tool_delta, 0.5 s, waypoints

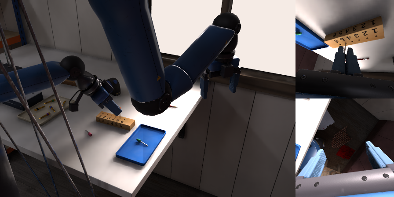R 238 424 791, 6 99 11, 96 -8 26, 94. L -107 508 800, 52 82 25, -44 1 90, 9. Camera 569, 0 50 87, 100 -1 0

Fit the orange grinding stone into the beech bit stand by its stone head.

R500500499 L505500506500500500491
